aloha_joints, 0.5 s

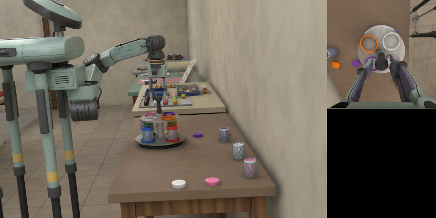R joints -95 112 61 119 -124 -103 -116, 533 166 218, 0 0 -100, -99 13 0, 43. Torso joints 618. Base. Camera 599 -1694 539, -2 98 -20, 100 1 -5
[-1.663, 1.954, 1.065, 2.069, -2.161, -1.793, -2.017, 0.36, 0.618, 0.000, 0.000, 0.000]

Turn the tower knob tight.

[-1.664, 1.954, 1.064, 2.070, -2.161, -1.792, -2.019, 0.00, 0.618, 0.000, 0.000, 0.000]
